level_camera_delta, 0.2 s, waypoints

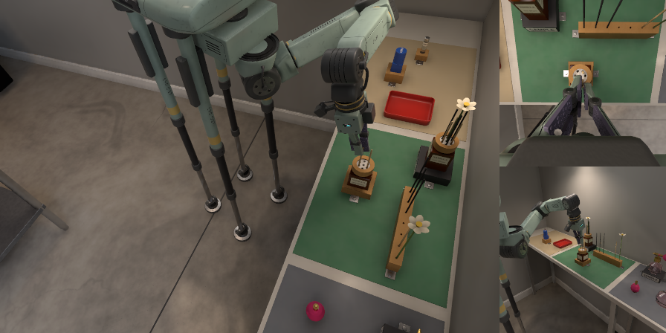R 190 699 540, 24 97 -10, -40 0 -92, 2. Base. Camera 868, -10 81 58, 99 12 0

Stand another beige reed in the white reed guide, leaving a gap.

R500500500500500500515 B500500500
